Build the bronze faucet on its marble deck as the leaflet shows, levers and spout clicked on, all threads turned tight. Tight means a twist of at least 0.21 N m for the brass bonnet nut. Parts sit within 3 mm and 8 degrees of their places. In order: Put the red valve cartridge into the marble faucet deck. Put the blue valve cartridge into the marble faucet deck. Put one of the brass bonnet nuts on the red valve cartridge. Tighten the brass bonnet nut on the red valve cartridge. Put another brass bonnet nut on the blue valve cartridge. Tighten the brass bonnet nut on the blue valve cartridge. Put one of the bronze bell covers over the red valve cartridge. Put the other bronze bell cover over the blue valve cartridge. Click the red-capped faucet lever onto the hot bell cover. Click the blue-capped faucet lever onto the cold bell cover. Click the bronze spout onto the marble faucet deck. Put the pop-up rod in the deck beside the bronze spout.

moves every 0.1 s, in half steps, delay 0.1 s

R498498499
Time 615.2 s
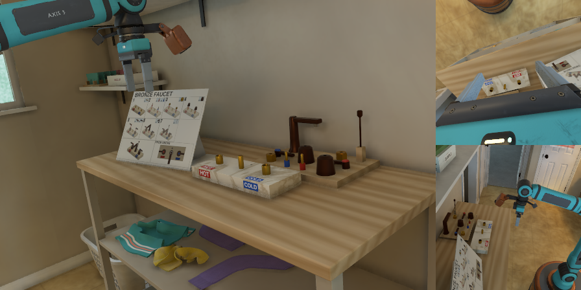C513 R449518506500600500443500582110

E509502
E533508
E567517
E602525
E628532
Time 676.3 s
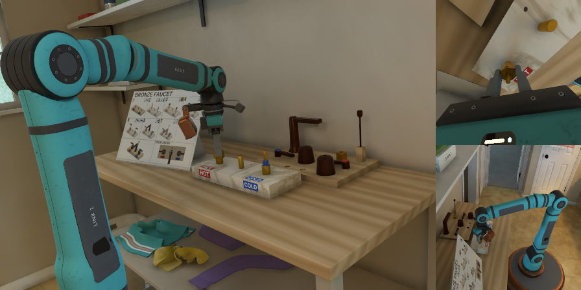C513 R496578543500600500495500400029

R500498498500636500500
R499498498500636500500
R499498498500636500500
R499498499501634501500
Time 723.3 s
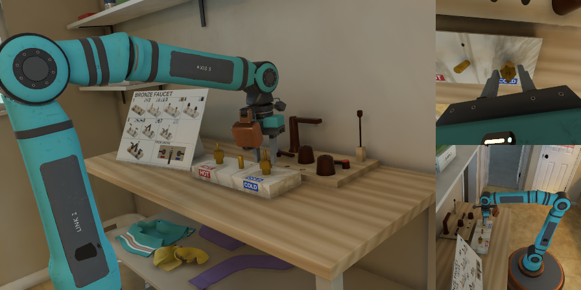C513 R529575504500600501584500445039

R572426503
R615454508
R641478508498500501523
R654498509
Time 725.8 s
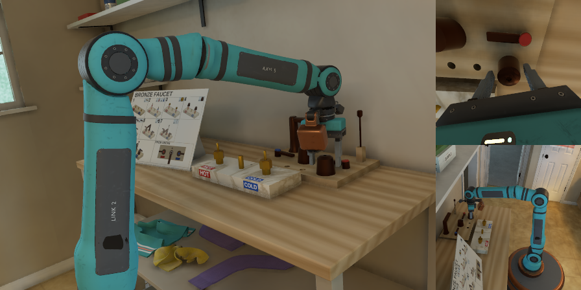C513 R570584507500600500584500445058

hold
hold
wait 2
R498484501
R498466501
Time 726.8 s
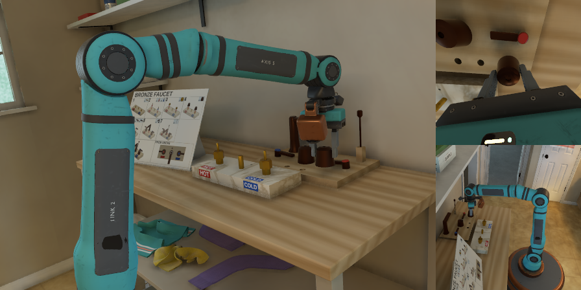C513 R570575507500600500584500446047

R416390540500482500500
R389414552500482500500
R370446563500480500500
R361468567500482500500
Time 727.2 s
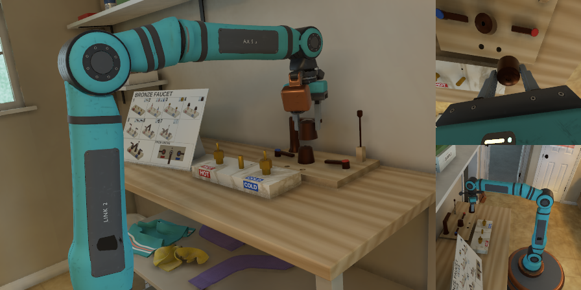C513 R558557513500600500589500454047

R358486569501480502500
R357494568501482502500
R354498567501480502500
R356500567503482501500
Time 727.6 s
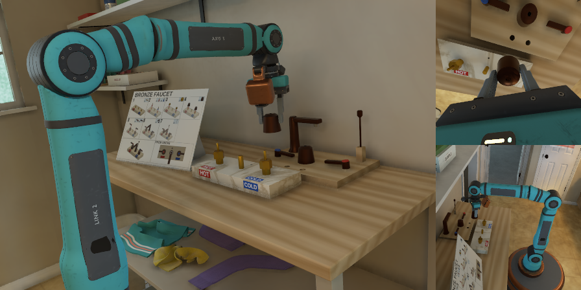C513 R534553525501600500594499465047

R356502567503480501500
R362506567501482502500
R375516559501484502500
R399524548500488502500
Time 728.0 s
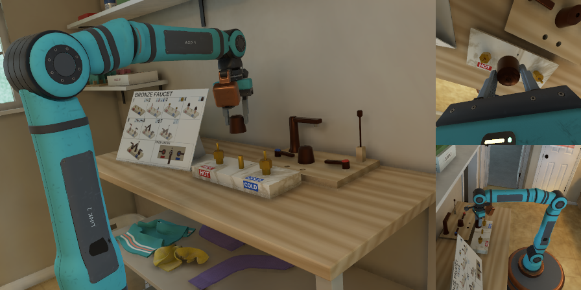C513 R510553536501600500597499475047

R435532529
R466532515
R491524504
hold
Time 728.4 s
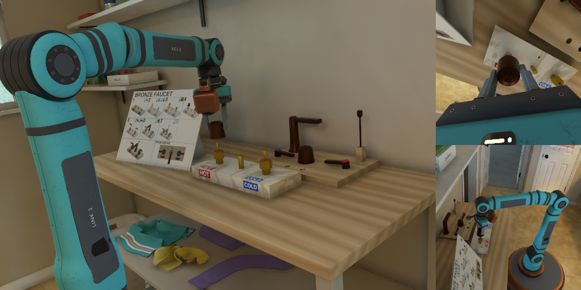C513 R496558543500600500598500481047

R500502498
hold
hold
hold
R500502498
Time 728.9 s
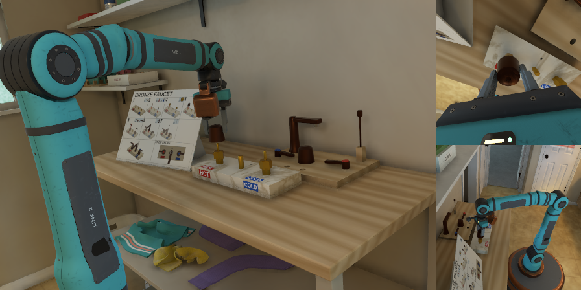C513 R496560543500600500598500481047

R500506498
R500514498
R498520498
R498530498
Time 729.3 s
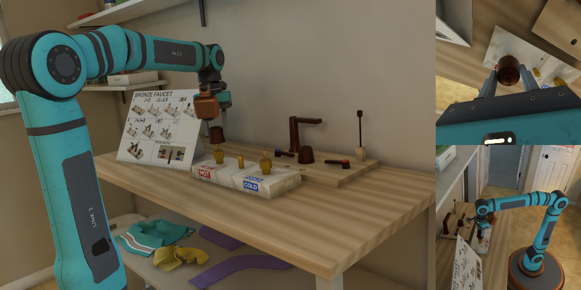C513 R496562543500600500598500481047

R498538498
R500546498
R500550498
R500550498
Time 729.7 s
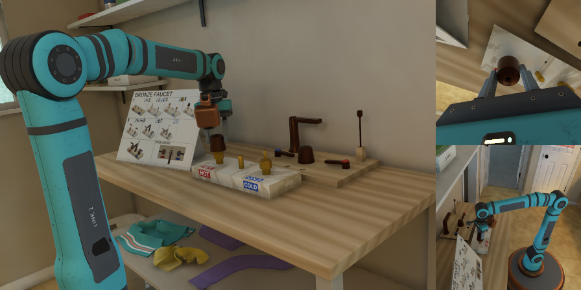C513 R496569543500600500598500481047

R500544498
R500536498
R500526498
R500516498
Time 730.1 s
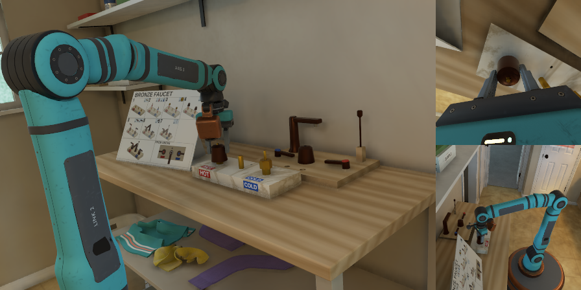C513 R496577544500600500598500481047

R500508498
R500502498
hold
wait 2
R498500498500500500515
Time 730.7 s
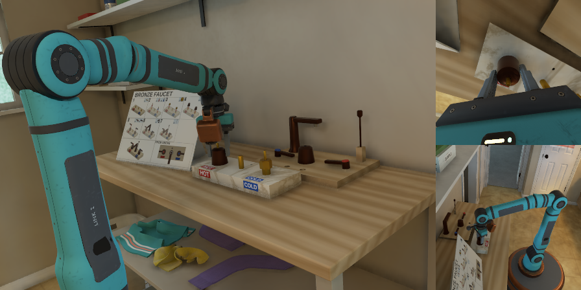C513 R496579543500600500598500481047

hold
hold
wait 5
R501496496
hold
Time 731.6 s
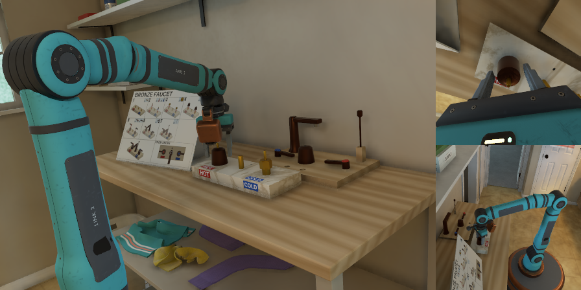C513 R496579544500600500598500481062

hold
hold
hold
R498484498
R498468498
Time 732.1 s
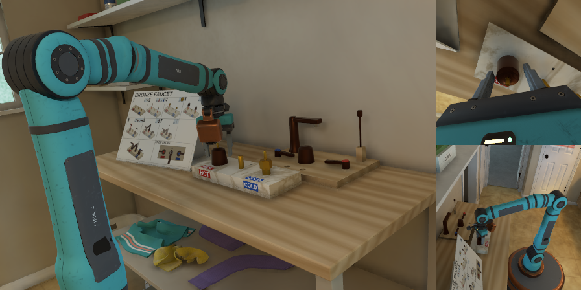C513 R496579543500600500598500481062

R500440498
R505422497
R534420495
R568430493
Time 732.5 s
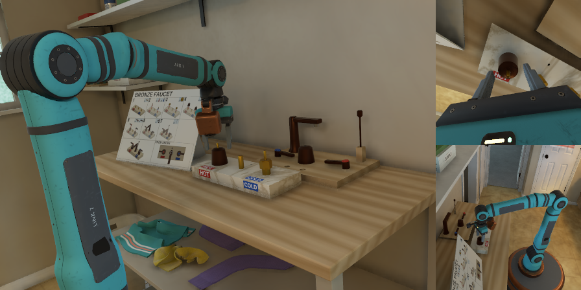C513 R496571543500600500598500481062

R610454490
R637474489
R652488486
R656496485
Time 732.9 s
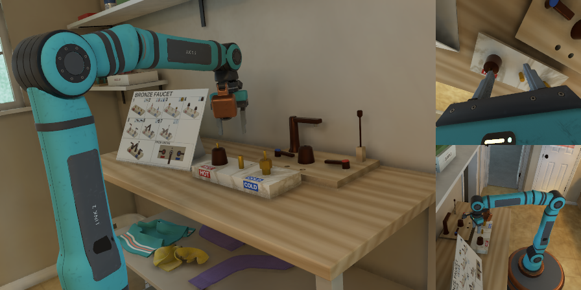C513 R512562542499600500598501481062

R656498485
R654502486
R654510486
R646520487
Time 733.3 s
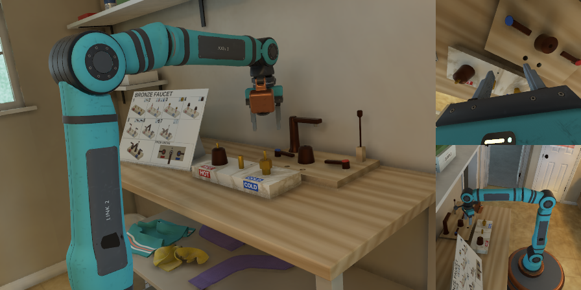C513 R539561540499600500598501481062

R622540488
R590554492
R550556494
R522546498
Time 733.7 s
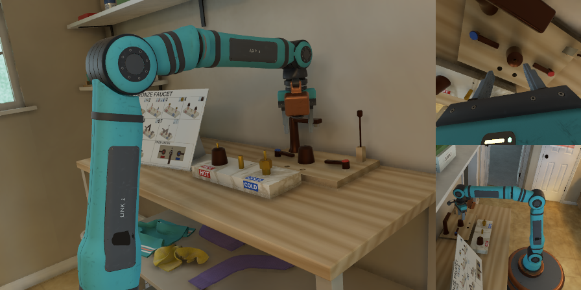C513 R561567538499600500598501481062

R504528497
hold
hold
hold
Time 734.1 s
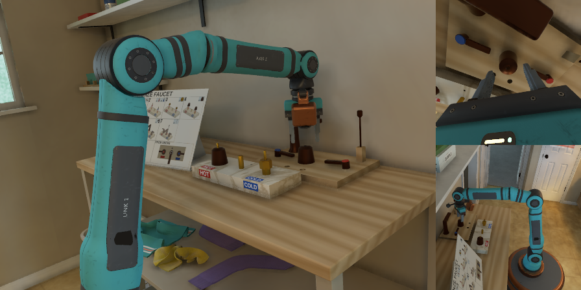C513 R564574538500600500598500481062

R498508500
R498520500
R498534500
R500540498
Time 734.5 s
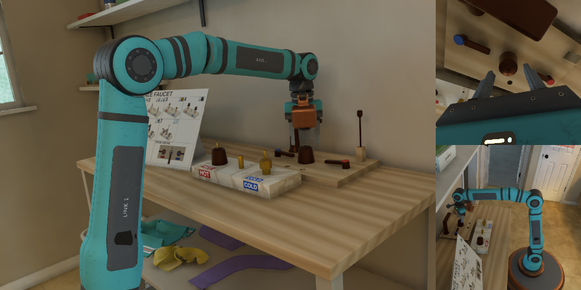C513 R564576538500600500598500481062

R500540498
R500534498
R498522498
hold
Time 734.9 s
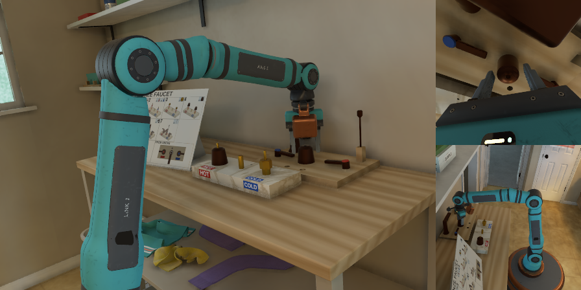C513 R564583538500600500598500481062

hold
R498498500500500500474
hold
hold
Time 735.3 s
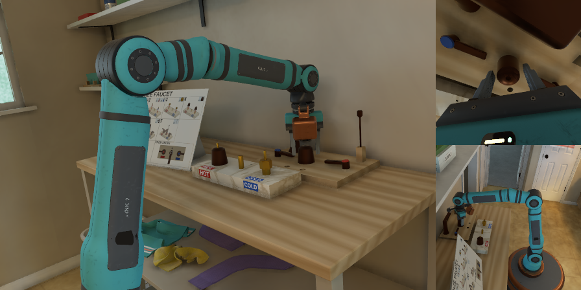C513 R564584538500600500598500481046

R500498498
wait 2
R500484498
R498468498
R498440498
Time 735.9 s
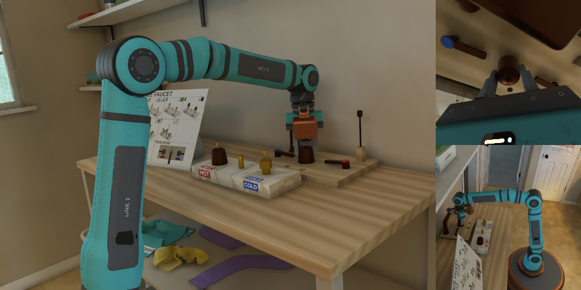C513 R564583538500600500598500481045

R495416495
R487390486500502500500
R473374475
R447382451500504500500
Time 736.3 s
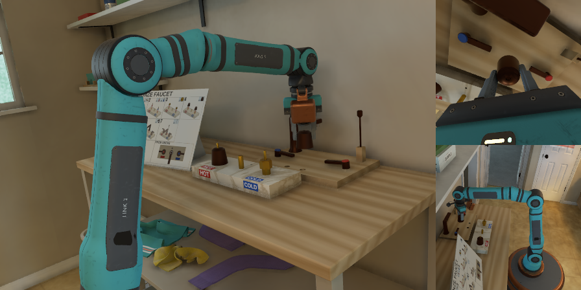C513 R563568537500600500598500480045

R424404430
R405440410500504500500
R396466400
R391490395500504500500
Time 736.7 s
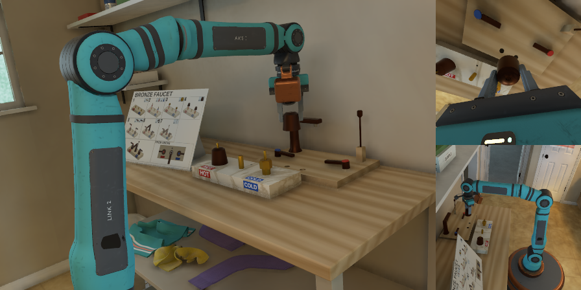C513 R548553523500600500598500478045

R393502397
R406514411
R426524429498502500500
R455532457
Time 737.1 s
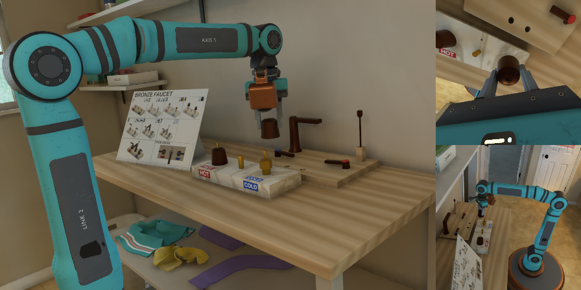C513 R531555507500600500597500477045

R478534478
R492522494
R498510499
hold
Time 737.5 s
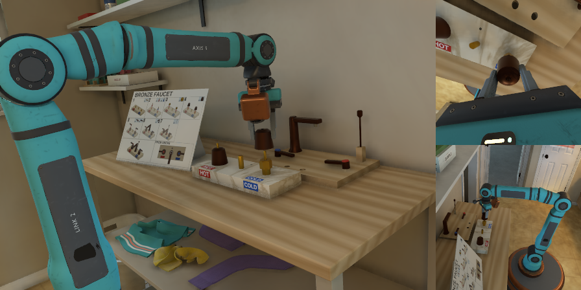C513 R528560504500600500597500476045

hold
R500502498
R500508498
R500516498
R500522498
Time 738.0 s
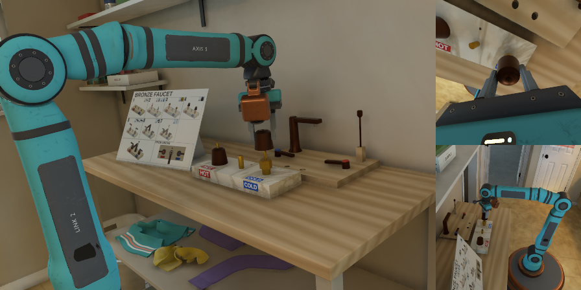C513 R528561504500600500597500476045

R500530498
R500538498
R498546499
R498550499
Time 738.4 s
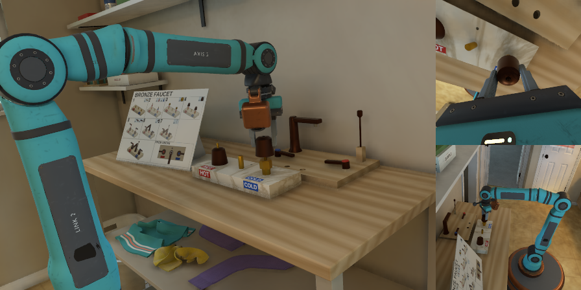C513 R529565504500600500597500476045

R498548499
R500544500
R500534500
R498526499
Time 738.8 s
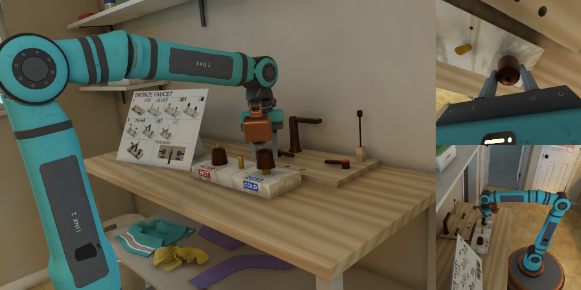C513 R529575504500600500597500476045

R498516499
R498510499
hold
hold
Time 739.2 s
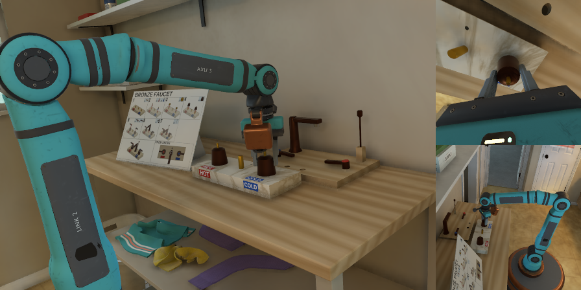C513 R529579504500600500597500476045

hold
R498500499500500500517
hold
hold
hold
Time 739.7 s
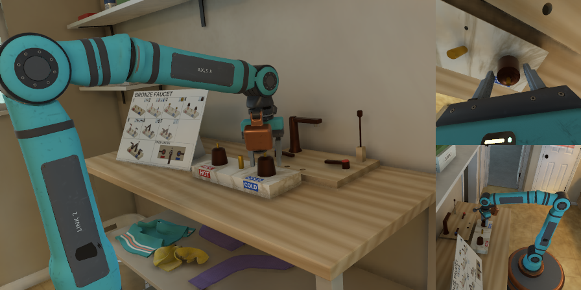C513 R528579504500600500597500476062

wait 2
R500482500
R500464500
R500434500
R506414500500498500500
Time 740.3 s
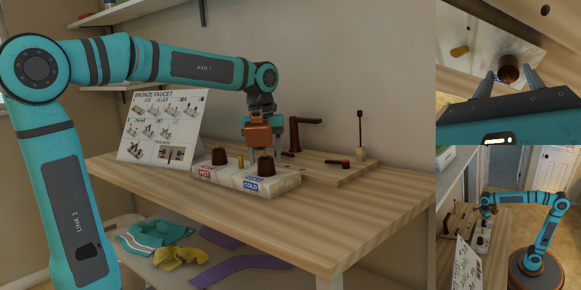C513 R529576504500600500597500476062

R545416505500482500500
R592434512498464500500
R636462521496444501500
R658482525496434499473
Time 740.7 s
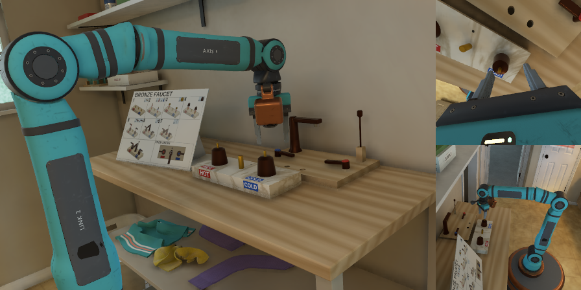C513 R541562506500600499600500493062

R664496524496430498500
R665506523496430496500
R661526522495430495500
R650546520495430495500
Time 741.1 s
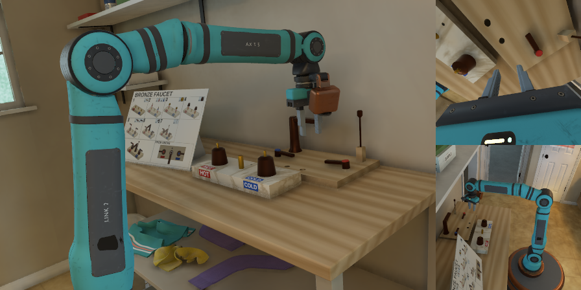C513 R566562510501600497596500529035

R616574514497438497500
R576588508497448496500
R538582502499468497500
R516562499500482497500
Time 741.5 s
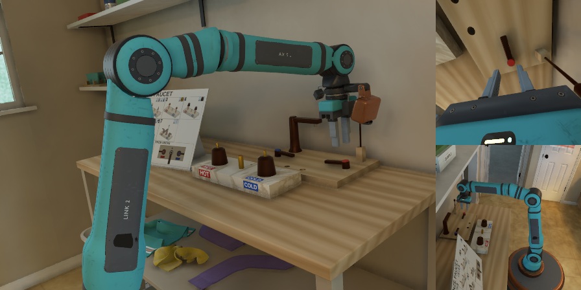C513 R585574513504600496580500560035

R504534498
hold
hold
hold
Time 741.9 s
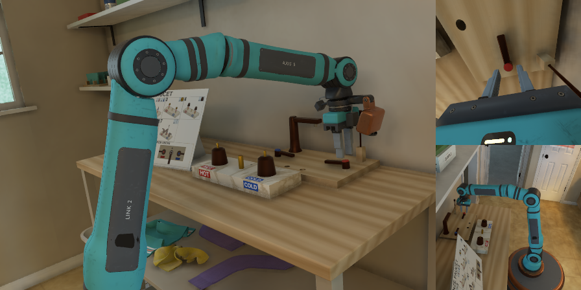C513 R586580512505600496577499564035

hold
hold
R497498500
R496498502
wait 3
R498512499
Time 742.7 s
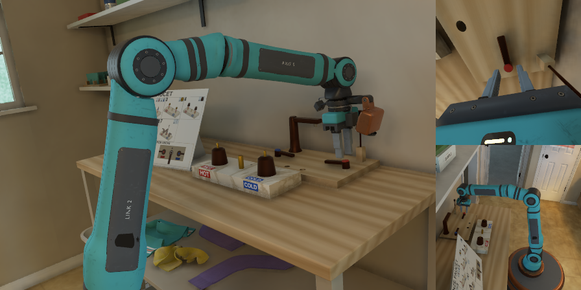C513 R586580513505600496577499564035

R500526497
R501540498
R501538498
R501526498
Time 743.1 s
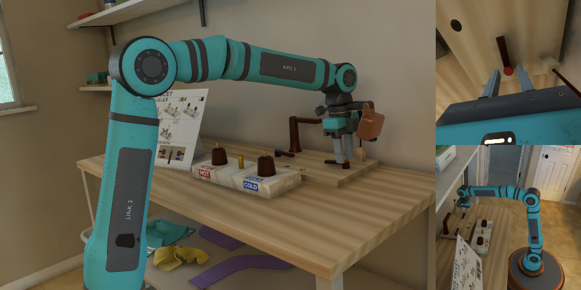C513 R586585512505600496577499564035

hold
R498500499
R497498500498500499474
hold
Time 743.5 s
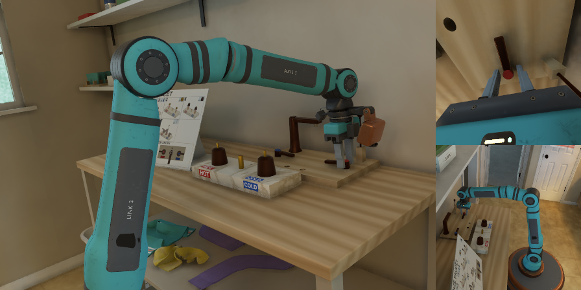C513 R586588512504600496577499564035

hold
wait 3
R497484500
R497468500
R495442503
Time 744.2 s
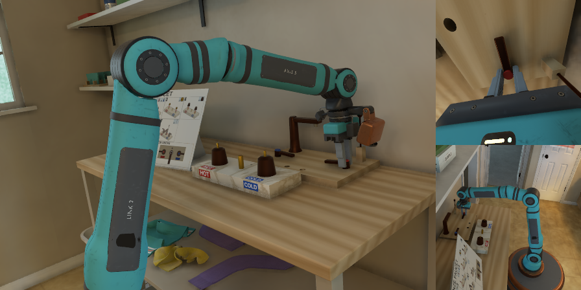C513 R586586512505600495577499564021

R489422504
R474400509502500501500
R452386517
R419392529503500503500
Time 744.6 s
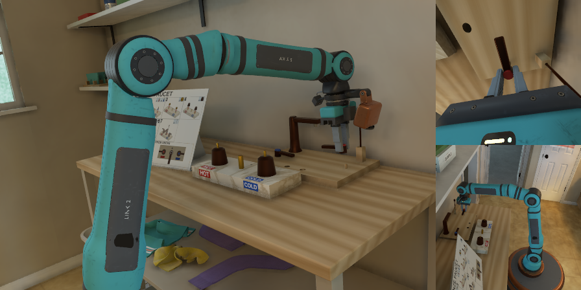C513 R584574513505600495577499564021

R390410538
R368436546503500503500
R355458549
R350478549503500503500
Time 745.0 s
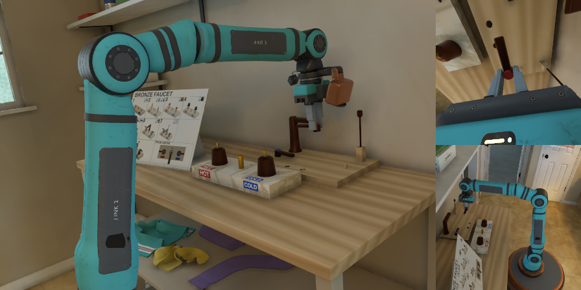C513 R566559520504600497577499564021

R347488549502500504500
R347494549
R347498549502498504500
R347500550505498504500
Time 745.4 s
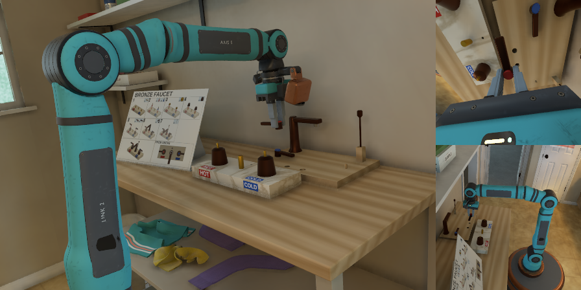C513 R536557530503600497577500564021

R347502549
R349504548
R353508546502500504500
R370514542
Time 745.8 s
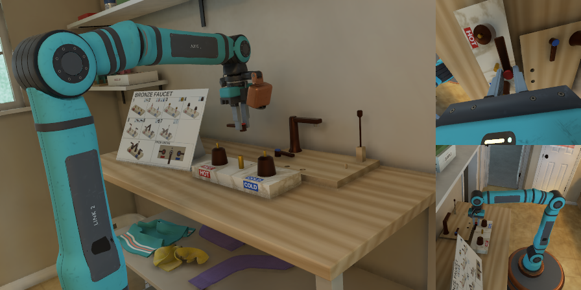C513 R510558539502600499576499565021

R391522533502500504500
R429530522
R464534512
R489524504
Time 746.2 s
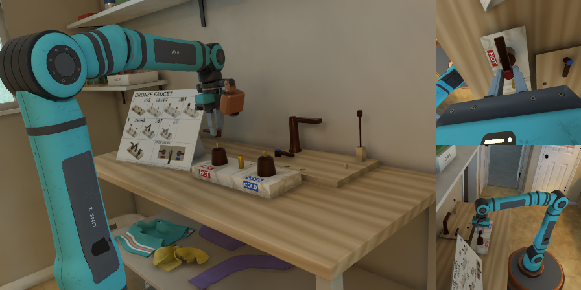C513 R496562543501600499576500565021

hold
hold
R500498497
hold
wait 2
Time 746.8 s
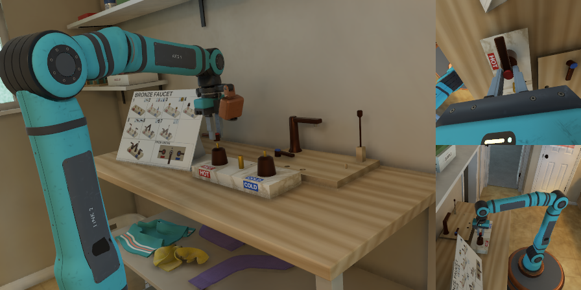C513 R496564543500600500576500565021

hold
R500496497
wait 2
R500502497502498501500
R500506497502496501500
R498512499
R498512499
R498516499
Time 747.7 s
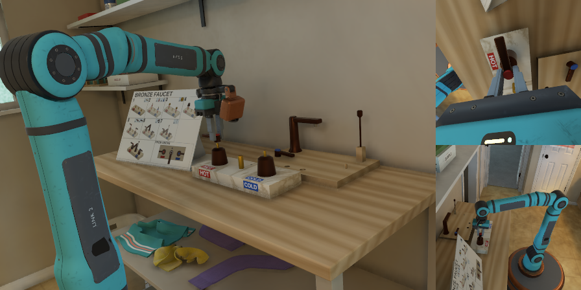C513 R496565543500600500575500566021

R500516497
R500520497
R498522499
R498522499
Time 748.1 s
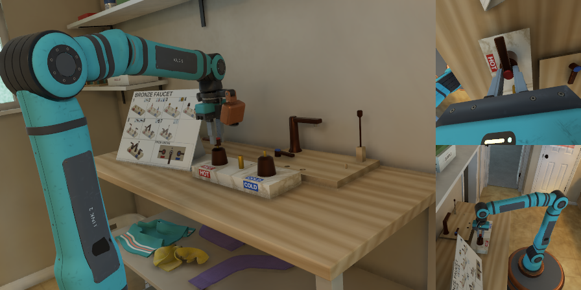C513 R496569543499600500575500566021

R498522499
R498524499500500500500
R498526499
hold
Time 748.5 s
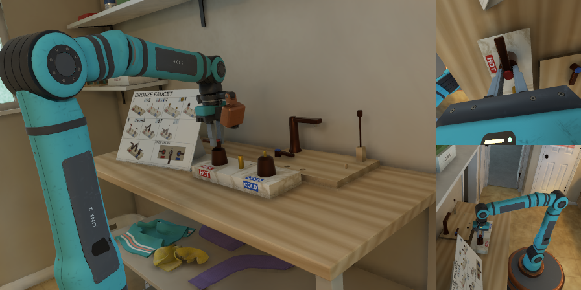C513 R496570543500600501575500566021

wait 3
R498510499
R498504499
R498498499
R498494499
